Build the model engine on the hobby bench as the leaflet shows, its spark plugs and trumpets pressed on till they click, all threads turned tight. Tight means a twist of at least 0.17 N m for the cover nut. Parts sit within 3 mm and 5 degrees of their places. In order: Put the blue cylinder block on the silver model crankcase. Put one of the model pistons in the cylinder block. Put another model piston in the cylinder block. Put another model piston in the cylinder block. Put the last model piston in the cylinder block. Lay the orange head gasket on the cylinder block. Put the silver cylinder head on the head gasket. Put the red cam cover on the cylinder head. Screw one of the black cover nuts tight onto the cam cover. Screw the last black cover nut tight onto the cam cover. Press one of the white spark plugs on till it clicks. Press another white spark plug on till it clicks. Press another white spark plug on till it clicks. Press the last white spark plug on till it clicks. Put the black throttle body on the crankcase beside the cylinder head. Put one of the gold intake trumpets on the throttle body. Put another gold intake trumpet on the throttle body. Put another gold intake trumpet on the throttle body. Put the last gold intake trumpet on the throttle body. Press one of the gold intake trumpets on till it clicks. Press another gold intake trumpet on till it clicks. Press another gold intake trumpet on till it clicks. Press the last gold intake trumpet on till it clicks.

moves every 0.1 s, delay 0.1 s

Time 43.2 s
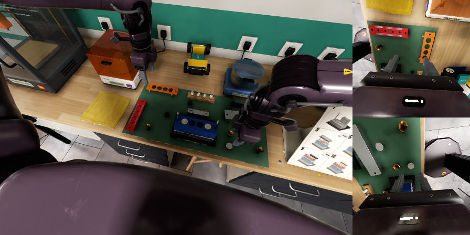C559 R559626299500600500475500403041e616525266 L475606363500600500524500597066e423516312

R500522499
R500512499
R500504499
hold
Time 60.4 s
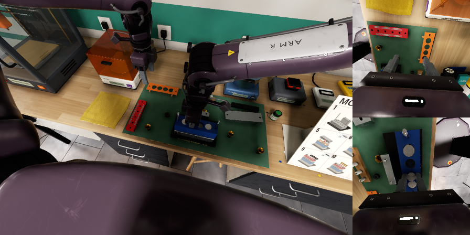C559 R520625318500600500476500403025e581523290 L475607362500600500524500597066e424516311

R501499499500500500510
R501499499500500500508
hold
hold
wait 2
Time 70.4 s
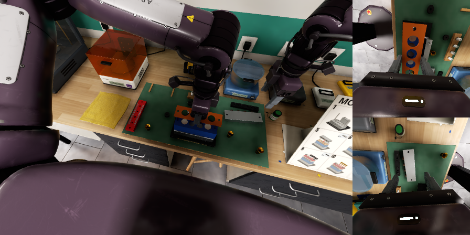C559 R588607334500600500489500401071e610514265 L523610317500600500525500597049e453516317

L498501500
L498503500
L499504499
L499504499
L499504499
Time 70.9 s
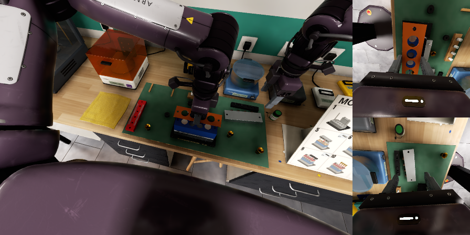C559 R588607334500600500489500401071e610514265 L523612317500600500525500597049e453517318

L499504499
L498503500
L498502500
L499501499
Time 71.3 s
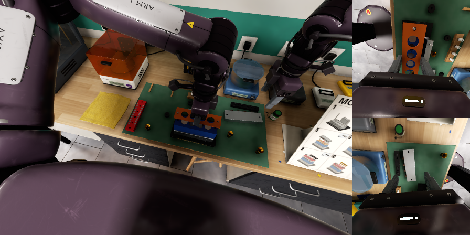C559 R588607334500600500489500401071e610514265 L523613317500600500525500597049e453518318

hold
hold
hold
L499506499
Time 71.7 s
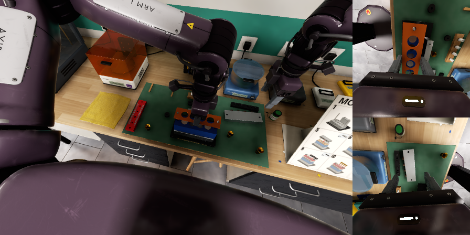C559 R588607334500600500489500401071e610514265 L523614317500600500525500597049e453518318

L499513499
L499517500
L499518499
L499518499
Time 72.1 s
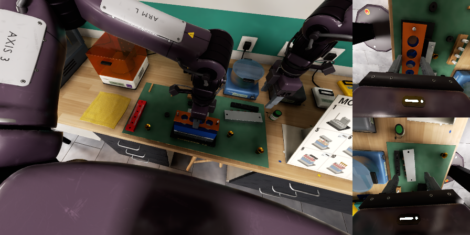C559 R588607334500600500489500401071e610514265 L523621317500600500524500597049e455522320

L498515499501500500500
L499509499e504503501
L499504499e503501500
Le501500500
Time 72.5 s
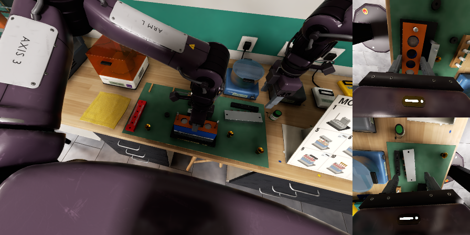C559 R588607334500600500489500401071e610514265 L523625317500600500525500597049e456524320

hold
hold
L499500499500500500511
hold
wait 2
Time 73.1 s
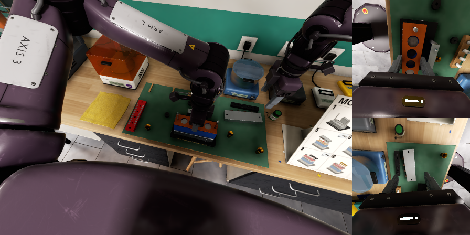C559 R588607334500600500489500401071e610514266 L523626317500600500524500597050e456524320

hold
hold
R499497499
R499493499
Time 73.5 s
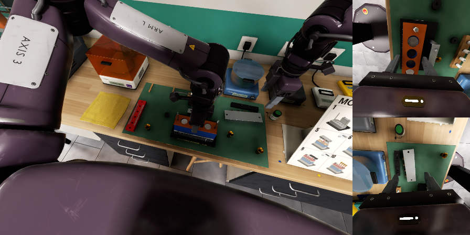C559 R588607334500600500489500401071e610514265 L523626317500600500524500597060e456524320

R495494501
R487499504
R484509505
R486522505e497517515
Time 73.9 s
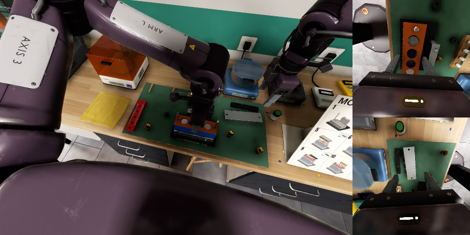C559 R584607336500600500489500401071e608514268 L523626317500600500524500597060e456524321

R491533503e501524515 L499495500
R497539500e502526514 L499488500
R499541499e503527512 L497478500500502500497
R499541498e504532511 L491467501500506500500
